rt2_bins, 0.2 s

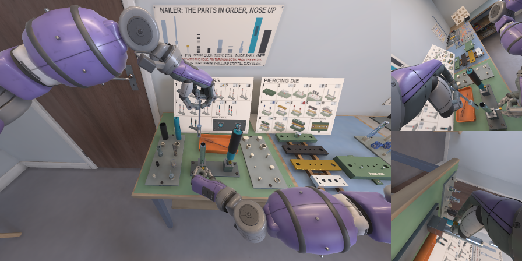R 442 34 859, 93 13 -34, -14 99 0, 0, tips 15 36 124, 16 57 125, 7 44 63, -10 42 56. L 504 58 1084, 4 -8 -100, -40 91 -9, 0, tips 17 -37 106, 19 -53 108, 7 -44 65, -10 -41 58. Base. Head 10 42. Camera 176 14 1296, 73 13 -67, 17 -99 0

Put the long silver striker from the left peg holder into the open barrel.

0 128 128 128 128 128 128 255 128 128 128 128 128 128 128 128 128 128 128 128 124 118 123 128 128 128 255 128 128 128 128 128 128 128 128 128 128 128 128 128 128 128 128 128
